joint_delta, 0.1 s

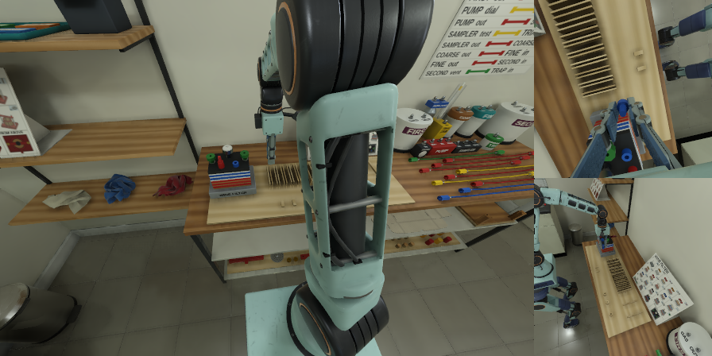R joints -22 19 -20 97 7 66 91, 503 41 214, -1 -1 -100, -100 2 1, 20. Torso joints 352. Base. Camera -1 124 638, 68 -9 -73, -14 -99 0

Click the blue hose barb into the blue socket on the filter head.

R461522517443503533560480 B500500500
